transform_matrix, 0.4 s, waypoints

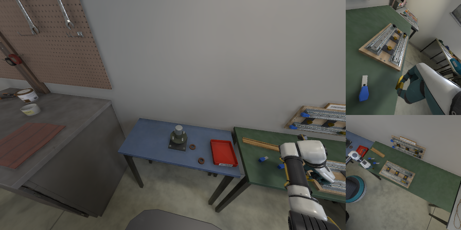R 453 -589 91, 0 0 -100, -17 -98 0, 5, tips 16 33 124, 17 62 125, 7 45 63, -10 42 56, -22 42 51. Base. Camera 76 16 698, 75 16 -64, 20 -98 0
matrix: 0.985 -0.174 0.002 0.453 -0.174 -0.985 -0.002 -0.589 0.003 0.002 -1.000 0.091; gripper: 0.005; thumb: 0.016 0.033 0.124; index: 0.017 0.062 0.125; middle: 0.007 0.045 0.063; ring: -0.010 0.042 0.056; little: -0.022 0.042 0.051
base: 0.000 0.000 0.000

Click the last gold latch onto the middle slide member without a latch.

matrix: 0.985 -0.174 0.002 0.453 -0.174 -0.985 0.000 -0.591 0.002 0.000 -1.000 0.090; gripper: 0.000; thumb: 0.020 0.061 0.112; index: 0.021 0.033 0.112; ring: -0.011 0.042 0.056; little: -0.021 0.041 0.051
base: 0.001 -0.039 0.012
